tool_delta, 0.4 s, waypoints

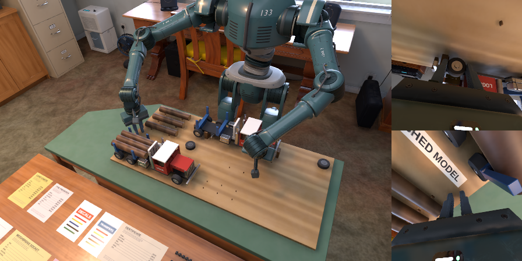R -315 821 865, 0 100 0, -86 0 -52, 16. L 210 795 670, 28 81 52, -88 0 47, 43. Base. Camera 845, -4 69 72, 100 6 0

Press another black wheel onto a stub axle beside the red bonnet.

R500498513500501500499 L505500498501496501488 B500500501
